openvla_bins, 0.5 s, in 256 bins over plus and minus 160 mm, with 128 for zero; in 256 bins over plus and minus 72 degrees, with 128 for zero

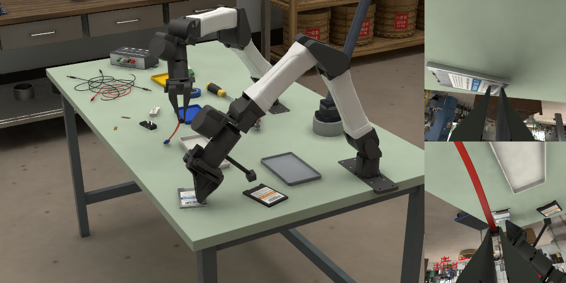R -87 -68 1899, 9 97 -22, 99 -7 7, 13. L -29 144 1720, -59 78 20, 21 38 -90, 14. Camera 860, -3 -91 -41

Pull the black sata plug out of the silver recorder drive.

129 68 120 119 127 128 9 155 151 75 128 126 127 48
